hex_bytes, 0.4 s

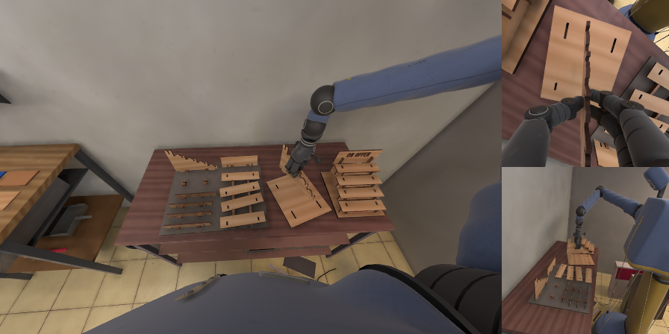R 212 639 485, -6 100 -3, -84 -7 -55, 0, tips 0 -12 176, 15 11 178, -15 11 178. Camera 800, 0 78 63, 100 0 0

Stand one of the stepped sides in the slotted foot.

A3F4B88A68087E9A02FFF800800800800800800800800800
